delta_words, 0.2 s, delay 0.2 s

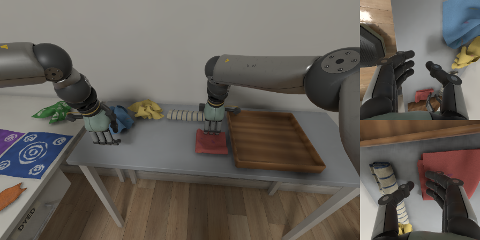R 133 516 548, 2 99 15, -9 15 -98, 24, tips 0 -22 145, 23 19 146, 0 20 147, -23 20 147. L -235 444 433, 10 96 25, 7 -26 96, 24, tips 0 22 145, 23 -20 147, 0 -20 146, -23 -20 147. Base. Camera 550, 0 66 76, 100 0 0

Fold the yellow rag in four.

R right 1 up 29 away 8 tipaway 1 close 1t500500499i500500500m500500500r500500500 L right 0 open 1t500500500i500500500m500500500r500499500 B500500500
